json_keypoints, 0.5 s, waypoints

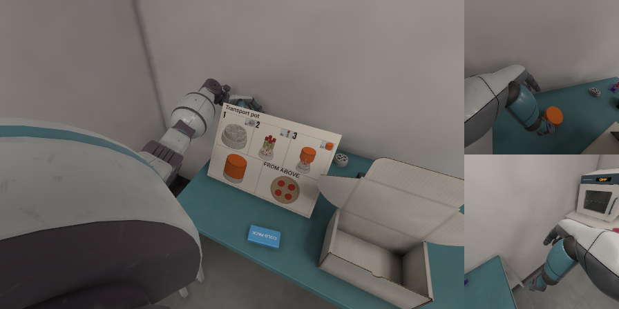R 762 -646 430, 29 57 -77, 88 -47 -1, 68, tips 21 -2 154, 21 118 155, 9 54 93. L 723 666 99, 16 -70 -69, -97 -22 0, 62, tips 22 -2 153, 22 -114 155, 8 -54 93. Base. Head 52 43. Camera 107 65 683, 45 57 -68, 79 -62 0
{"right": {"points": [727.5, -714.8, 522.5, 723.7, -625.6, 431.0, 801.3, -666.9, 429.9], "thumb": [21.0, -2.1, 153.6], "index": [21.2, 118.1, 154.5], "middle": [8.7, 54.4, 92.9]}, "left": {"points": [703.8, 749.8, 182.4, 682.9, 656.3, 99.3, 763.0, 674.8, 99.1], "thumb": [21.8, -1.7, 153.4], "index": [21.7, -114.3, 154.6], "middle": [8.5, -54.3, 93.0]}, "base": [0.0, 0.0, 0.000], "head": [0.903, 0.752]}

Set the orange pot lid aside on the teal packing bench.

{"right": {"points": [727.1, -714.9, 522.2, 723.3, -625.7, 430.8, 801.0, -666.9, 429.7], "thumb": [21.8, -2.6, 153.5], "index": [21.1, 117.6, 154.5], "middle": [8.0, 54.2, 93.1]}, "left": {"points": [703.6, 749.3, 168.7, 682.6, 656.8, 84.4, 762.8, 675.5, 84.1], "thumb": [21.7, -1.6, 153.4], "index": [21.5, -114.8, 154.3], "middle": [8.5, -54.3, 92.4]}, "head": [0.901, 0.751]}
